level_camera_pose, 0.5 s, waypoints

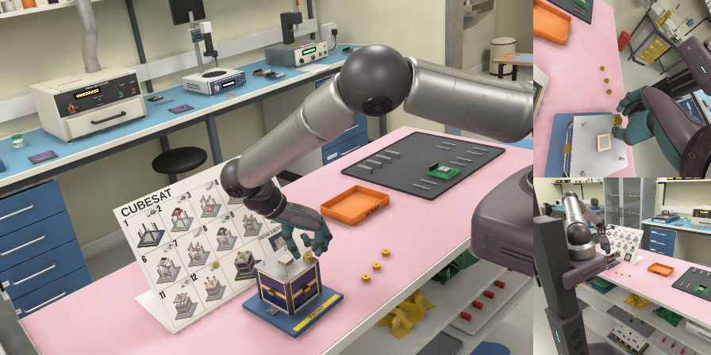R 4 590 908, 0 100 0, 98 0 21, 28, tips 15 25 125, 24 68 125, 6 69 125, -10 40 66, -22 39 59. Base. Camera 1585, -6 41 91, 99 14 0
R501647477500600500598500521028t500500500i500500500m500500500r500500500l500500500 B500500500

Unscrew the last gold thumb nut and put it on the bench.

R501650477500600500598500520020t500506500i500497501m500496501
